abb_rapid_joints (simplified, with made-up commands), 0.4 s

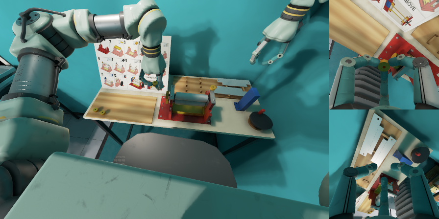R joints 117 29 -122 52 -96 111 -23, 623 -317 231, 0 0 -100, -100 -6 0, 36, tips 0 -26 147, 23 13 146, -23 13 147. L joints 101 32 -89 109 -117 114 19, 457 120 160, 1 0 -100, 93 -36 1, 20, tips 0 19 132, 16 -10 132, -15 -8 132. Torso joints 307. Base. Camera 97 12 510, 56 10 -83, 18 -98 0
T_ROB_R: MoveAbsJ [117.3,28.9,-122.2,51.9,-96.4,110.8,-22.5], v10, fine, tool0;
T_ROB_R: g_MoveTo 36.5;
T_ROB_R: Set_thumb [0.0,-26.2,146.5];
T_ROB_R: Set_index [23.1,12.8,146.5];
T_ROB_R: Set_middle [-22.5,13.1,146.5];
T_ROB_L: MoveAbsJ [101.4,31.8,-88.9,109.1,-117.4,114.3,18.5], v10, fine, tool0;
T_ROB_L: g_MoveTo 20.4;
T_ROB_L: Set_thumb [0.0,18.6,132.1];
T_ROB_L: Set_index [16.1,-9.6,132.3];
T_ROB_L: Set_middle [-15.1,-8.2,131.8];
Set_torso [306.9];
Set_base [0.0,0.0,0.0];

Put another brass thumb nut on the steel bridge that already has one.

T_ROB_R: MoveAbsJ [117.4,29.0,-122.2,52.0,-96.4,110.7,-22.5], v10, fine, tool0;
T_ROB_R: g_MoveTo 36.6;
T_ROB_R: Set_thumb [0.0,-26.3,146.2];
T_ROB_R: Set_index [23.5,12.9,146.6];
T_ROB_R: Set_middle [-22.9,13.2,146.7];
T_ROB_L: MoveAbsJ [104.3,11.7,-88.8,98.6,-113.5,112.0,3.4], v300, fine, tool0;
T_ROB_L: g_MoveTo 5.6;
T_ROB_L: Set_thumb [0.0,15.6,131.1];
T_ROB_L: Set_index [10.3,-5.8,128.9];
T_ROB_L: Set_middle [-11.5,-6.7,129.5];
Set_base [0.1,0.0,0.0];
